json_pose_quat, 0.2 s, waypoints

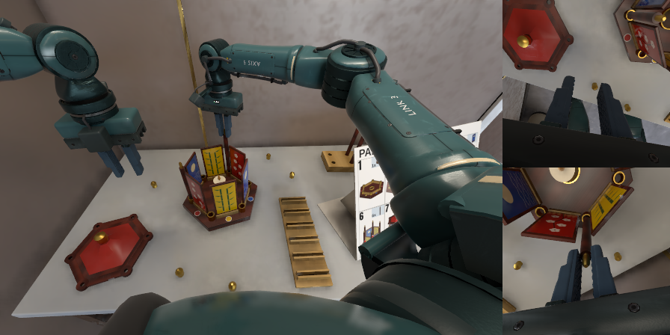R 592 -203 208, 0 -1 -100, 74 67 -1, 13. L 475 50 259, 0 1 -100, -31 -95 -1, 28. Base. Head -28 43. Camera 103 -39 528, 65 -34 -68, -46 -89 0
{"right": {"position": [0.592, -0.203, 0.208], "rotation": [0.000, -0.405, -0.914, 0.005], "gripper": 0.013}, "left": {"position": [0.475, 0.050, 0.259], "rotation": [0.005, -0.988, 0.155, 0.003], "gripper": 0.028}, "base": [0.000, 0.000, 0.000], "head": [-0.482, 0.742]}

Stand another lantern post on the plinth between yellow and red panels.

{"right": {"position": [0.592, -0.203, 0.204], "gripper": 0.000}, "head": [-0.481, 0.742]}
